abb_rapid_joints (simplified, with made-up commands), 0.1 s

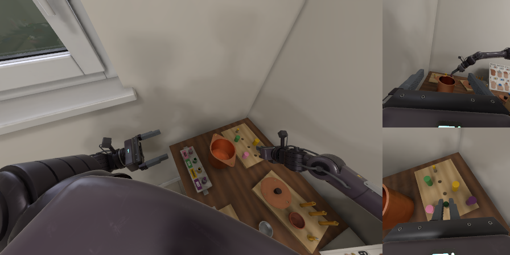R joints 55 59 -80 106 -31 -24 -96, 551 -171 107, 55 31 -77, 49 -87 0, 13. L joints -53 3 49 137 -67 38 -154, 291 229 286, 72 -69 4, -69 -72 11, 110. Torso joints 794. Base. Camera 121 29 697, 55 25 -80, 41 -91 0
T_ROB_R: MoveAbsJ [54.8,59.4,-79.7,105.5,-31.3,-24.4,-95.6], v10, fine, tool0;
T_ROB_R: g_MoveTo 13.0;
T_ROB_L: MoveAbsJ [-53.1,3.0,49.4,137.1,-67.2,37.5,-153.9], v10, fine, tool0;
T_ROB_L: g_MoveTo 110.0;
Set_torso [794.3];
Set_base [0.0,0.0,0.0];

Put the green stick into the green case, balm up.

T_ROB_R: MoveAbsJ [58.5,59.4,-79.0,113.3,-38.1,-29.3,-87.5], v400, fine, tool0;
T_ROB_R: g_MoveTo 10.1;
T_ROB_L: MoveAbsJ [-53.1,3.0,49.3,137.0,-67.2,37.5,-154.0], v10, fine, tool0;
Set_base [0.1,0.0,0.0];
